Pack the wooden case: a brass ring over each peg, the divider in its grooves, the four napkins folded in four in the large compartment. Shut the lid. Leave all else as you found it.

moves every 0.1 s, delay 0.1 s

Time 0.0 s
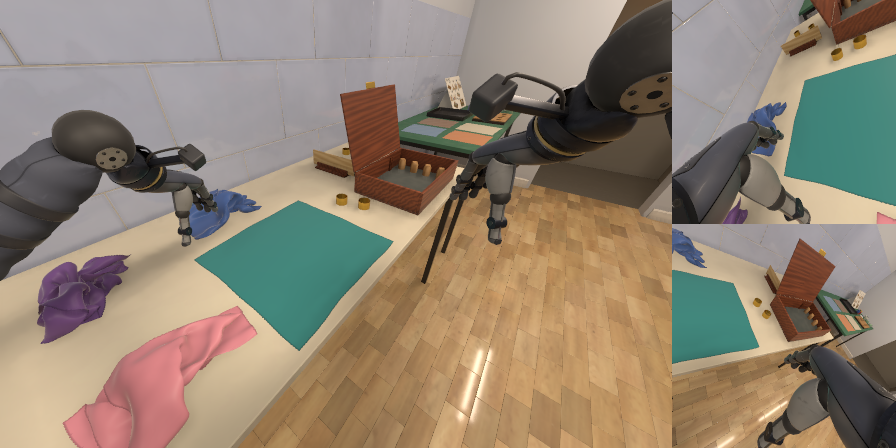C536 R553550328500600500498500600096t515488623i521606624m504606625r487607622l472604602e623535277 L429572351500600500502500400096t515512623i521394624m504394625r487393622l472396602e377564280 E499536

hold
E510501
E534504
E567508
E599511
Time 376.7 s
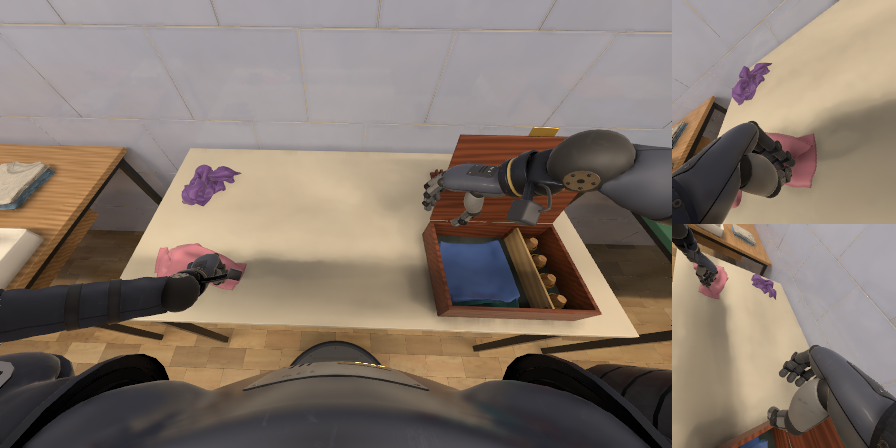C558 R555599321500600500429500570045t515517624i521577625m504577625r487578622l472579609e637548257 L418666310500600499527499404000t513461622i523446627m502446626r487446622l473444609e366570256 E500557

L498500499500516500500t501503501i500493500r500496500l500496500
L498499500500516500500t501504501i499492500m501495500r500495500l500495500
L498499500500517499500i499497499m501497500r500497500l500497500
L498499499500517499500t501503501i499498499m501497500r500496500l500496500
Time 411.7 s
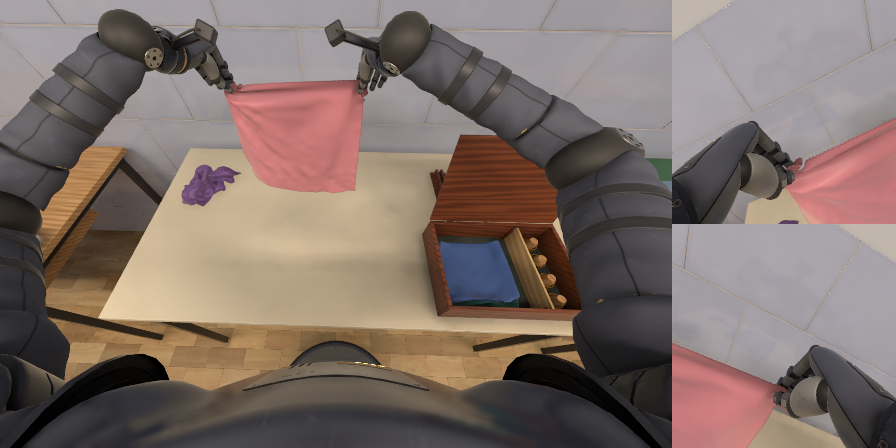C558 R514573393481592535509466594000t514538625i520549625m505549626r487547621l472549609e589559313 L437573394520592534506534406000t514465624i519450625m502453625r488453622l472451609e385565292 E500557

hold
hold
R500499500
hold
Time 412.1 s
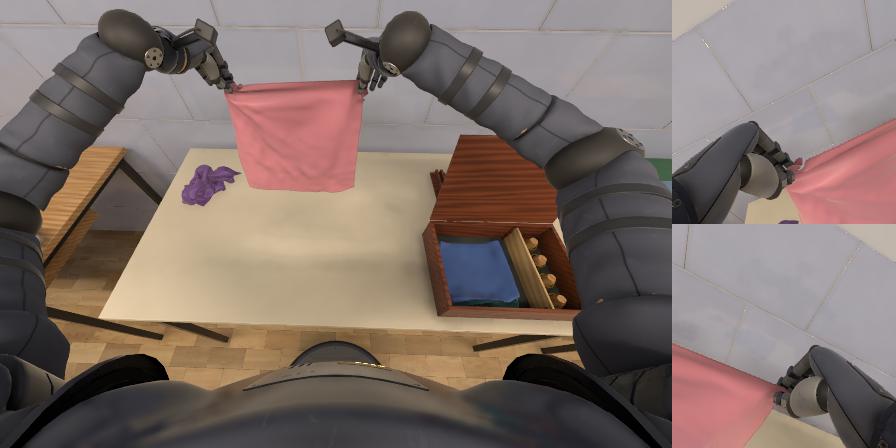C558 R514573393481592535509466594000t514538625i520549625m505549626r487547621l472549609e589559313 L437573394520592534506534406000t514465624i519450625m502453625r488453622l472451609e385565292 E500557

hold
hold
hold
hold
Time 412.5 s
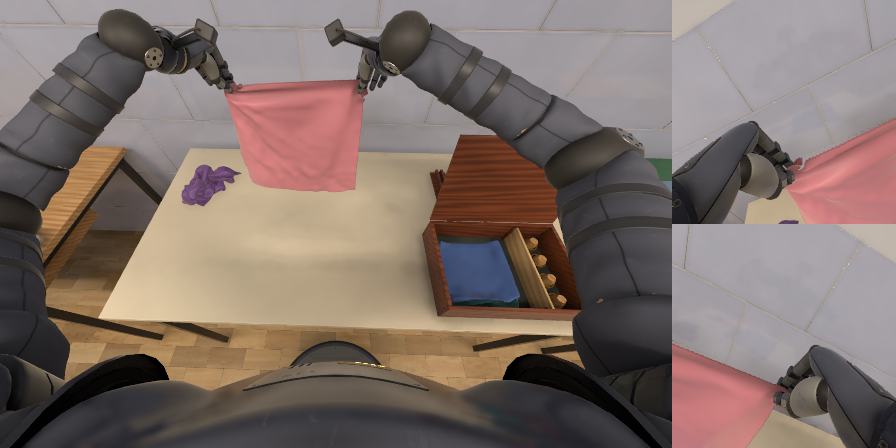C558 R514573393481592535509466594000t514538625i520549625m505549626r487547621l472549609e589559313 L437573394520592534506534406000t514465624i519450625m502453625r488453622l472451609e385565292 E500557

hold
hold
hold
hold
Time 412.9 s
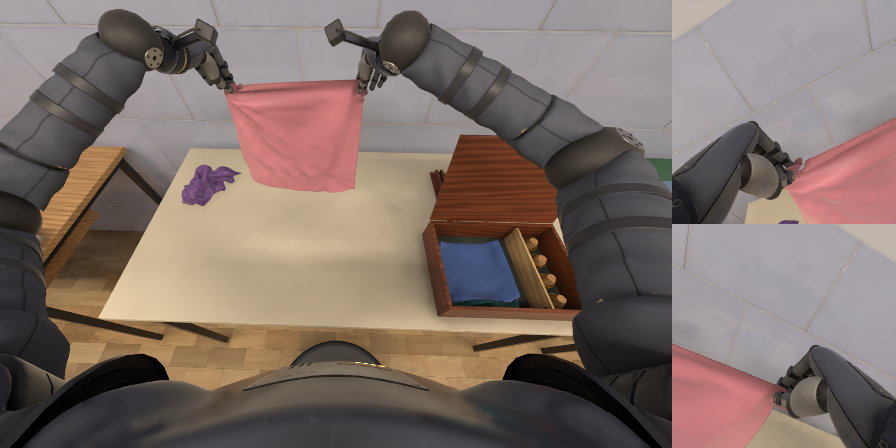C558 R514573393481592535509466594000t514538625i520549625m505549626r487547621l472549609e589559313 L437573394520592534506534406000t514465624i519450625m502453625r488453622l472451609e385565292 E500557

hold
hold
hold
hold
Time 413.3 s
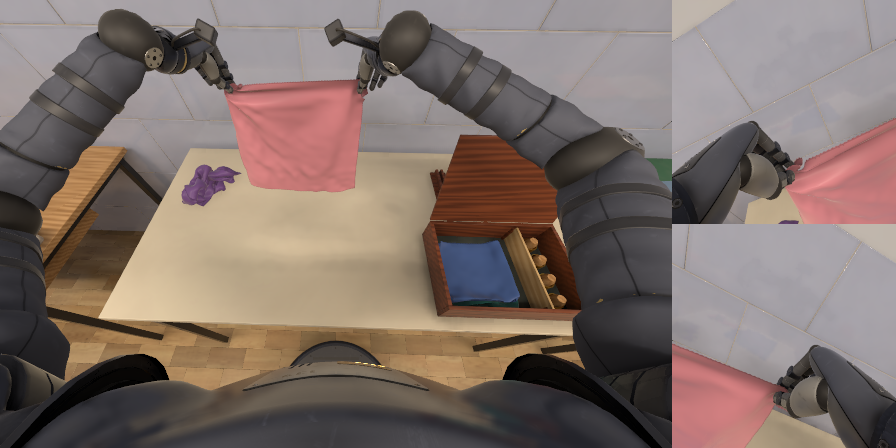C558 R514573393481592535509466594000t514538625i520549625m505549626r487547621l472549609e589559313 L437573394520592534506534406000t514465624i519450625m502453625r488453622l472451609e385565292 E500557

hold
hold
hold
hold
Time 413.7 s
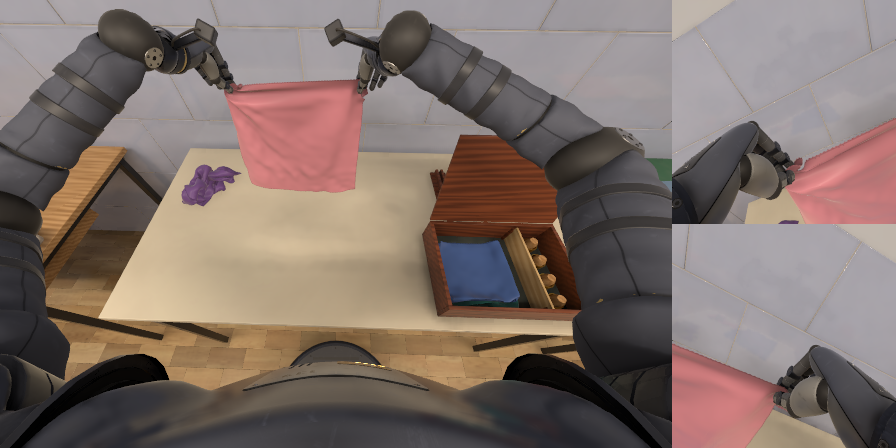C558 R514573393481592535509466594000t514538625i520549625m505549626r487547621l472549609e589559313 L437573394520592534506534406000t514465624i519450625m502453625r488453622l472451609e385565292 E500557

hold
hold
hold
hold
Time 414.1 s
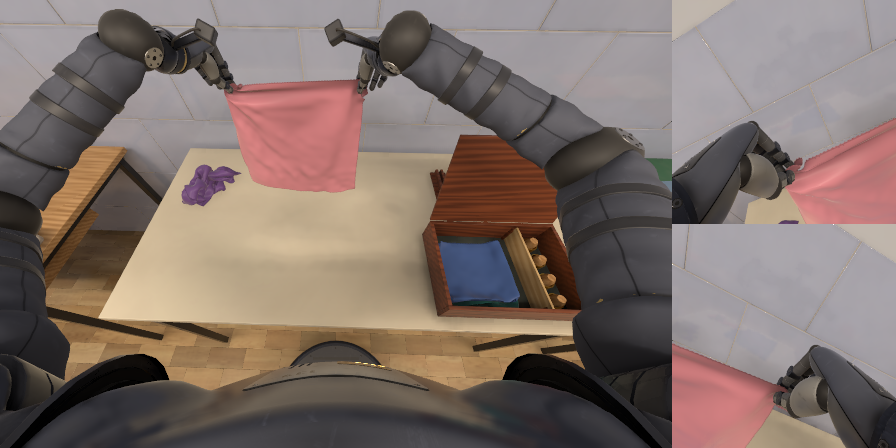C558 R514573393481592535509466594000t514538625i520549625m505549626r487547621l472549609e589559313 L437573394520592534506534406000t514465624i519450625m502453625r488453622l472451609e385565292 E500557

R501501507501500500500 L500501506501500500500
R501503515503500500500 L500502515503499500500
R501506526506501499500 L500505527506498500500
R501508535508502499500 L501508535508498500500
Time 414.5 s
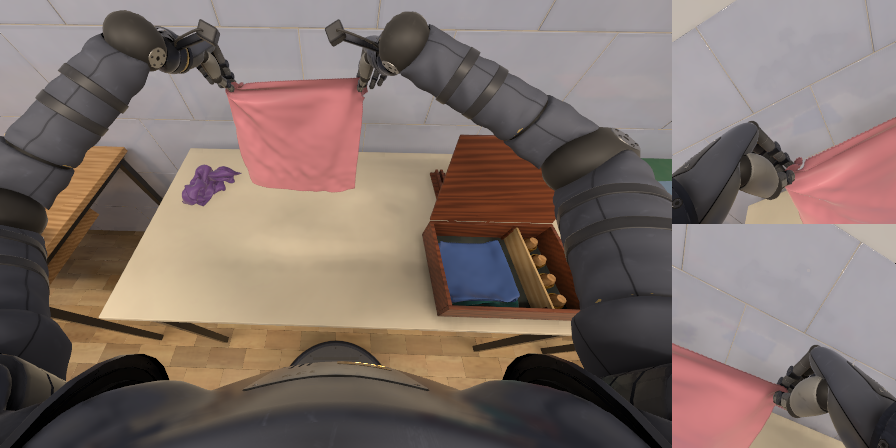C558 R514573398481591538509463593000t514538625i520549625m505549626r487547621l472549609e586560315 L437573399520591537507537407000t514465624i519450625m502453625r488453622l472451609e388566296 E500557

R500511535508502500500 L501511535508499500500
R500513529507501500500e488506503 L500513529507499500500e514507510
R500516515505501499500 L500516515505499501500e507508503
R500519500 L500520500502499502500e500509497
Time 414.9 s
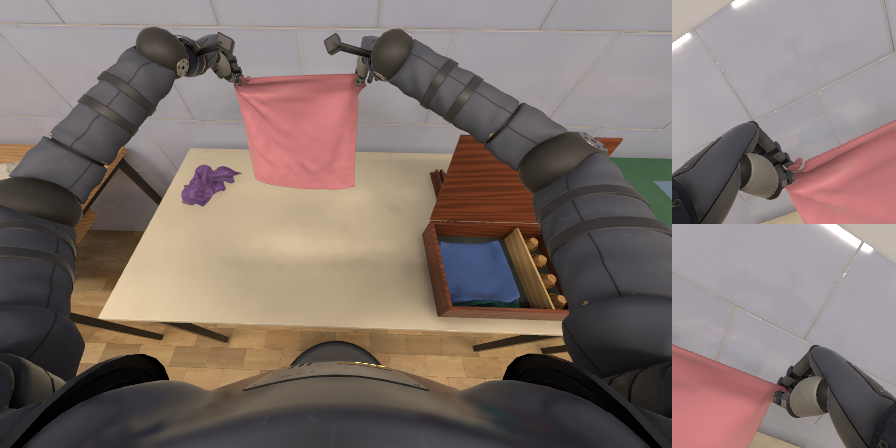C558 R514578411483587546511455589000t514538625i520549625m505549626r487547621l472549609e582562315 L437577412519587546508545411000t514465624i519450625m502453625r488453622l472451609e393569299 E500557

R500523489500500498500 L500524489e494511492
R500524484499499498500 L500524484499500502500
R500525480498499499500 L499524481
R500524478498500499500 L499524478498500501500
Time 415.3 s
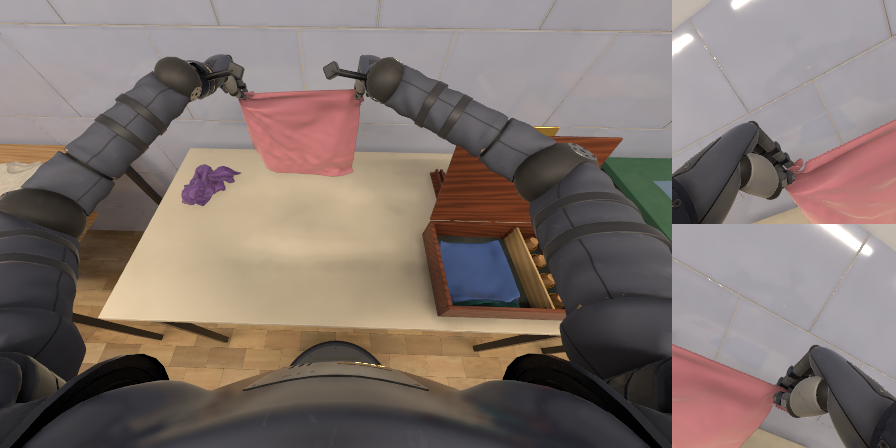C558 R514587409485587547509454588000t514538625i520549625m505549626r487547621l472549609e583567314 L437587410517587547508546412000t514465624i519450625m502453625r488453622l472451609e391573296 E500557

R500524476498500499500 L499524476498501501500
R499523475498500499500e511510492 L499523475498501501500
R500522475498500499500 L499522474498500501500
R500522475498499499500 L500522474497500501500
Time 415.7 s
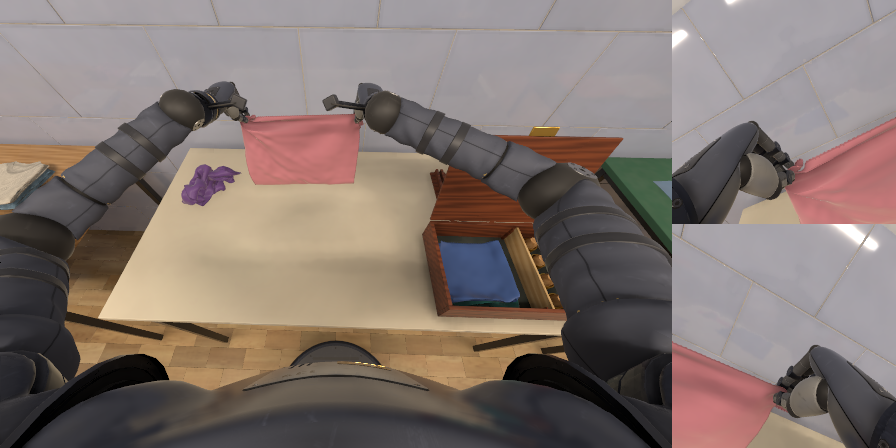C558 R514598398486588545509456589000t514538625i520549625m505549626r487547621l472549609e587573311 L437598399516588545506544411000t514465624i519450625m502453625r488453622l472451609e386578289 E500557

R500523475497499499500 L500523475
R499522475 L500523475498501501500
R500523475498500500500 L499523475497501501500
R500523475497500500500e507509492 L499523475
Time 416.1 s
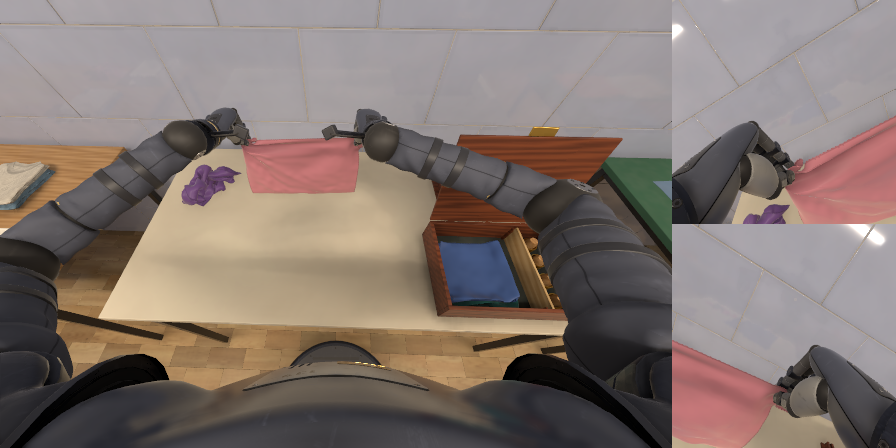C558 R514608387487590542508458591000t514538625i520549625m505549626r487547621l472549609e591579307 L436608388515590542505542409000t514465624i519450625m502453625r488453622l472451609e382582281 E500557

R499523475497499499500 L499523475498500501500
R500522475498499499500 L499523475498500501500
R500523474498500499500 L500522475498500501500
R499522474 L499522474498500501500e492500485
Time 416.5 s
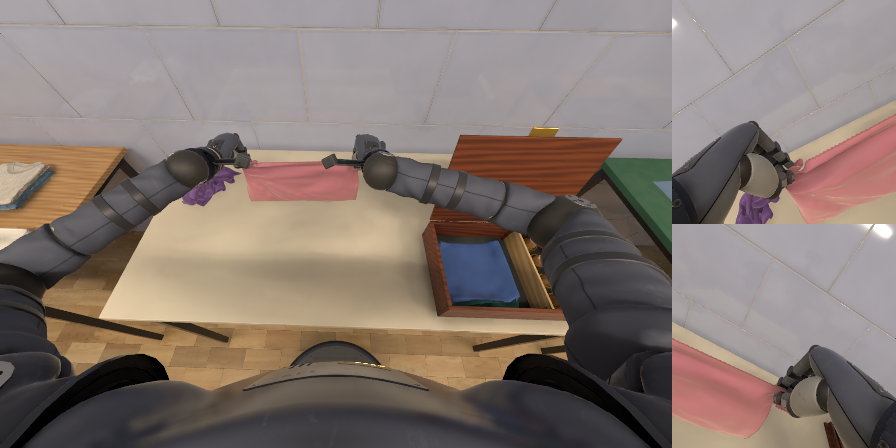C558 R514618376487591539507462592000t514538625i520549625m505549626r487547621l472549609e594584303 L436619377514591539505539408000t514465624i519450625m502453625r488453622l472451609e378584273 E500557

R499522474499500499500 L499522474
R500522474e504510491 L499522474499501501500
R500523474e504510491 L500522474
R500522475500500499500 L500523474500500501500
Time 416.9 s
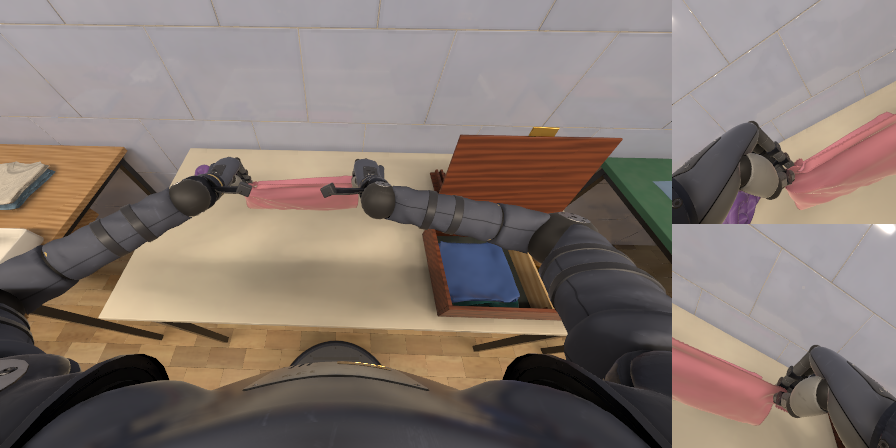C558 R514629363488592538506463593000t514538625i520549625m505549626r487547621l472549609e596591298 L436629364513592537504537407000t514465624i519450625m502453625r488453622l472451609e375585264 E500557

R500523474 L500523474
R499522474500500499500 L499522474500500502500
R499522474 L499522474
R499522474500499499500e500511490 L500522474
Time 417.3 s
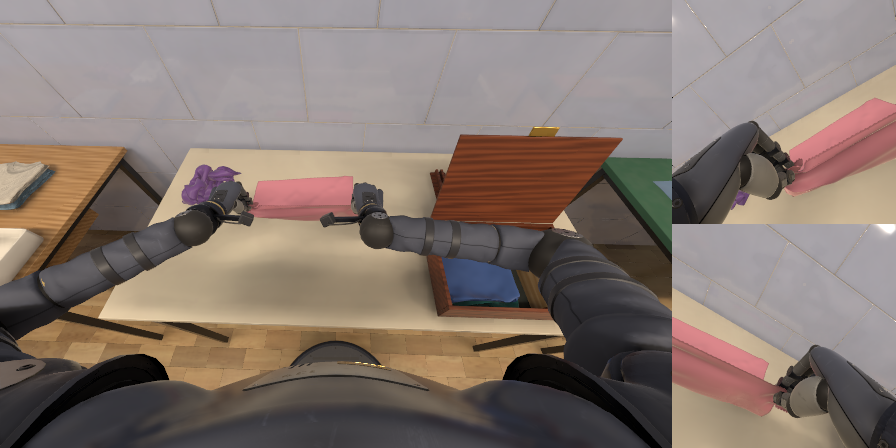C558 R513638353490592538506463593000t514538625i520549625m505549626r487547621l472549609e596595294 L436638354511592538503537407000t514465624i519450625m502453625r488453622l472451609e373587258 E500557

R500523474499499498500e500510491 L499523475500500501500
R500522474e499511490 L499522475
R499522474500500499500e498513488 L500522474500500501500
R500522474e498513488 L500522473
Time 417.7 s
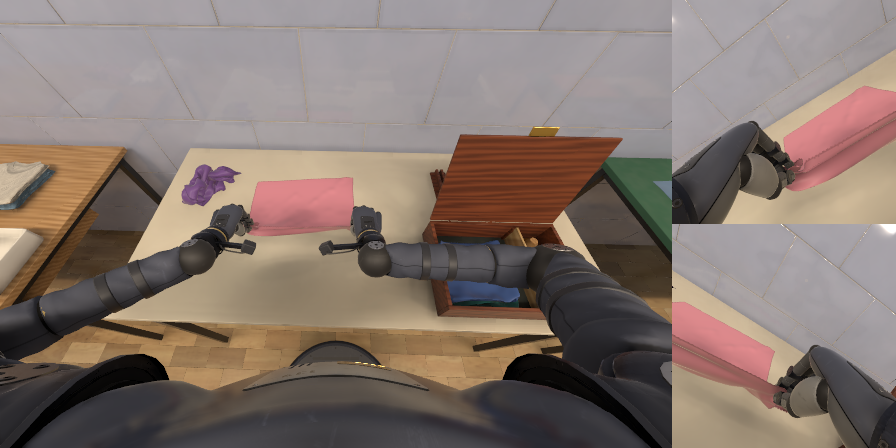C558 R513648341491592537505463593000t514538625i520549625m505549626r487547621l472549609e596601289 L436648342510592538503538407000t514465624i519450625m502453625r488453622l472451609e373589251 E500557

R500522473501500499500e498513487 L499522473501500501500
R500520472502500499500e497513486 L499521473i500517492
R500519471503501500500e497514485 L499520472502500501500
R499519470504501500500e496514484 L499519470504499501500
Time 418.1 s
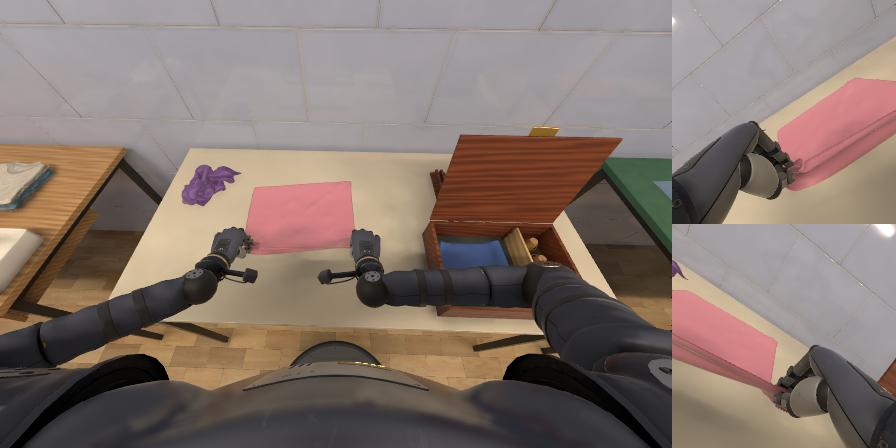C558 R513659328492591540505461592000t514538625i520549625m505549626r487547621l472549609e595608282 L436659329509592539502539408000t514464624i520450626m502453625r488453622l472451609e373592241 E500557

R499518470504500500500e496514484 L499517469505499500500
R500516470504500500500e496513484 L500516469505500500500
R500514469504500500500e495513484 L500514470504500500500
R500511469504500499500e495511484 L499511470503499500500
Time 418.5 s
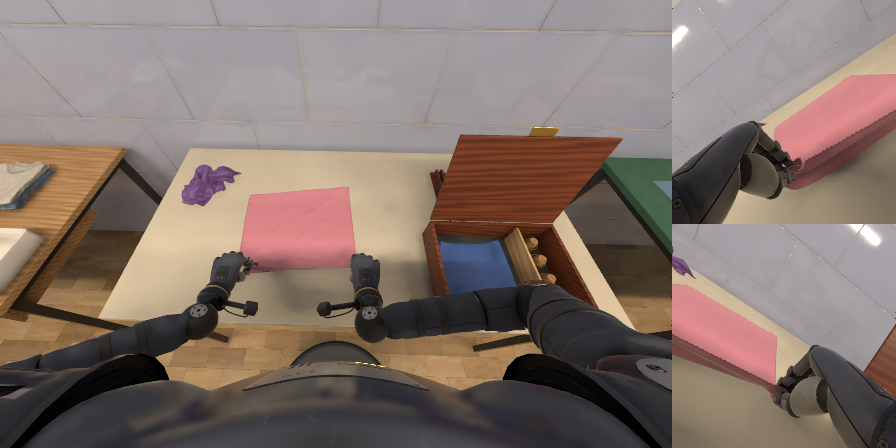C558 R513666315493589546505455589000t514538625i520549625m505549626r487547621l472549609e593614275 L436666316509589546503546411000t514464624i520450626m502452625r488453622l472451609e374593233 E500557

R500508470503500499500e495510485 L499508470503500500500
R499506471502500500500e496509486 L499506471503500500500
R499504478e497507489 L499504478
R500502486501500500500e498504493 L500503486
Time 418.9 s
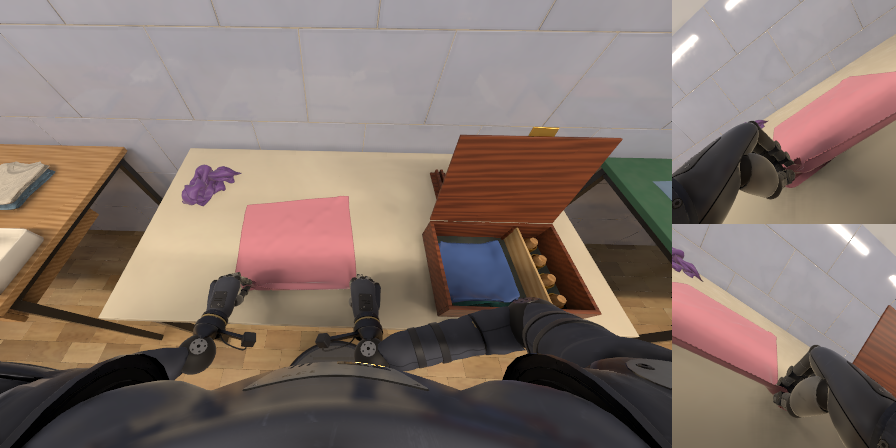C558 R513669304493587549505451587000t514538625i520549625m505549626r487547621l472549609e592617270 L435669304509587549503549413000t514464624i520450626m502452625r488453622l472451609e374593228 E500557

R500501493 L500501493500500500500
hold
hold
hold
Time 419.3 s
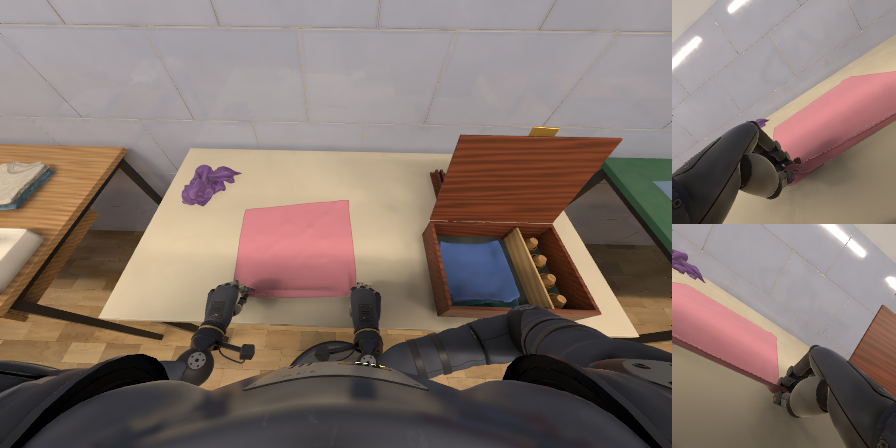C558 R513670300493586550505450587000t514538625i520549625m505549626r487547621l472549609e591618268 L435669300509586550503550413000t514464624i520450626m502452625r488453622l472451609e374592226 E500557

hold
Rt504528487i499485493m500491495l500501500 Lt504474489i499516493m503507496
Rt502518493i500493497m500497497r500504501l500504500 Lt502483495i500508497m502502498r500496500l500497500
Rt501505498i501503500m500504499r500507501l500507500 Lt501494499i500498499m501495499r500493500l501494500
Rt501500500i500505500m501507500r500508500 Lt500498500i499495499m500493499r500492500l500494500
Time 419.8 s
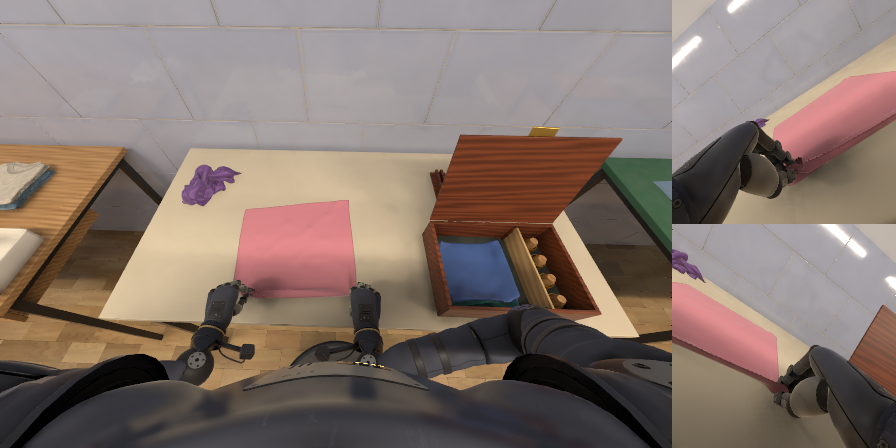C558 R513669300493586550505450587000t514539625i521550626m504549625r487549622l472551609e591618268 L435669301509586550503550413000t515463624i522449626m504451626r488451621l472449609e374592226 E500557

Rt500499500i500505500m500506500l500505500 Li499496499l500495500
Rt500498500i499504499m500504500l500503500 Li499497499m500496500l500497500
Rt500496500i500504500m500504500r500503500l500505500 Lt500502500i500496500m500497500r500497500l500495500
R500499499t500497500m500502500 L500500499i500498500
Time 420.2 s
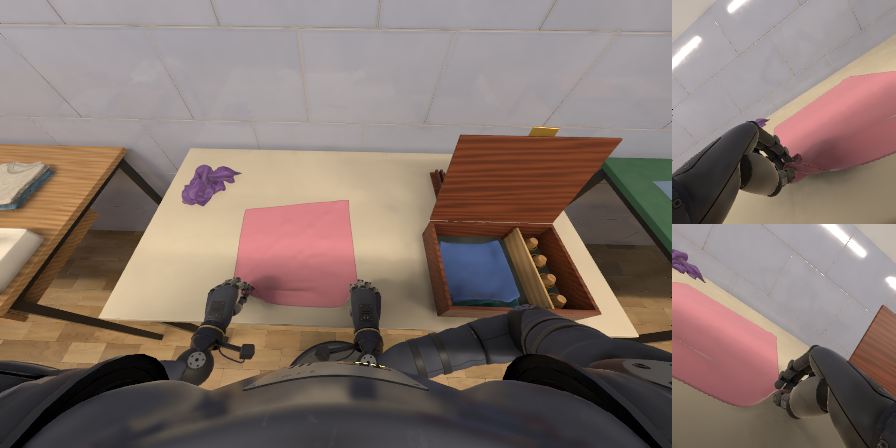C558 R513669300493586550505450587003t515538624i521556625m504556625r487556621l472557609e591618268 L435669301509586550503550413003t515462624i521444625m504444625r488444622l472443609e374592226 E500557

Li500499501
hold
Rt500497500i500503500m500503500r500503500l500503500 Lt500503500i500498500m500497500r500497500l500497500
hold
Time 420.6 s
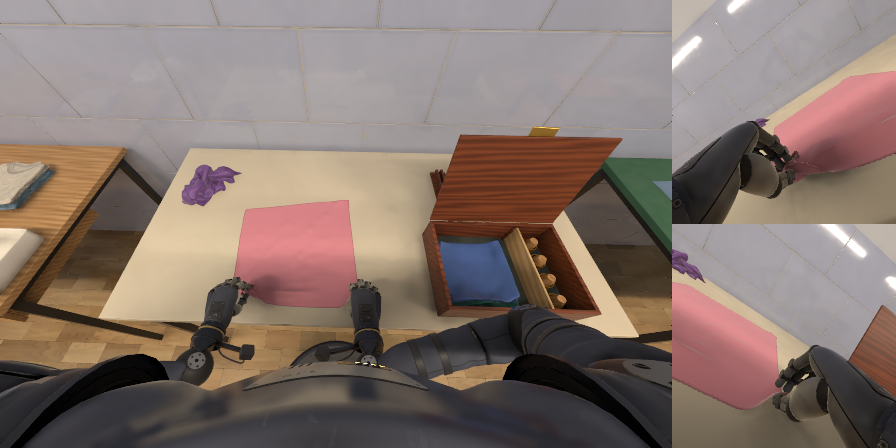C558 R513669299493586550505450587008t515535625i521558625m504558625r487558621l472561609e591618268 L435669300509586550503550413007t515464624i521442625m504442625r488442621l472439609e374592226 E500557

Ri500502500 L500499499
R500499499
Rt500497500i500503500m500503500r500503500l500503500 Lt500503500i500497500m500497500r500497500l500497500
hold
